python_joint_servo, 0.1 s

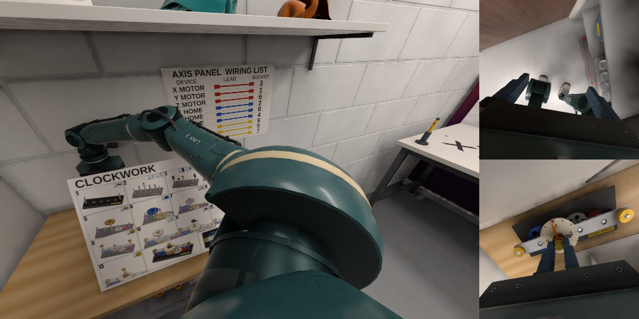R joints 94 32 -115 41 110 -78 64, 618 -363 887, 0 0 -100, -85 -53 0, 17. L joints 4 27 -48 115 18 -90 60, 291 112 665, 10 -6 -99, 13 -99 7, 110. Torso joints 365. Base. Head -72 34. Camera 56 -84 1311, 25 -79 -57, -95 -31 0
right.servo_j([1.641, 0.556, -2.005, 0.717, 1.912, -1.358, 1.121])
right.gripper.move(0.017)
left.servo_j([0.067, 0.478, -0.838, 2.001, 0.319, -1.564, 1.054])
left.gripper.move(0.110)
torso.move(0.365)
base.move(0.000, 0.000, 0.000)
head.move(-1.260, 0.601)

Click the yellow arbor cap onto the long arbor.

right.servo_j([1.628, 0.549, -2.003, 0.704, 1.913, -1.354, 1.115])
right.gripper.move(0.000)
left.servo_j([0.069, 0.477, -0.837, 2.000, 0.320, -1.566, 1.054])
head.move(-1.258, 0.601)
